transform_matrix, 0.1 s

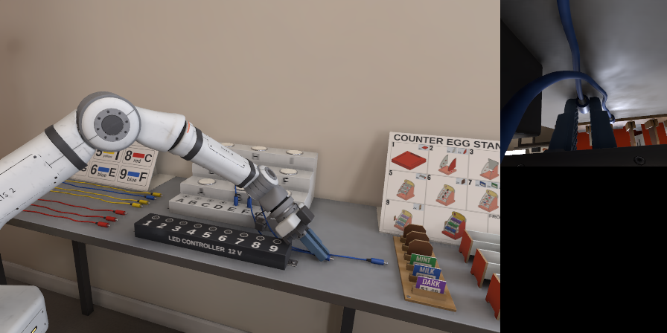R 788 250 16, 67 -33 -66, 45 89 1, 12. Base. Camera 584 -418 427, 4 96 -29, 100 -3 3
matrix: -0.591 0.446 0.672 0.788 0.303 0.895 -0.327 0.250 -0.748 0.010 -0.664 0.016; gripper: 0.012
base: 0.000 0.000 0.000

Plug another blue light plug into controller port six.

matrix: -0.593 0.445 0.671 0.789 0.307 0.895 -0.323 0.250 -0.744 0.014 -0.668 0.017; gripper: 0.000
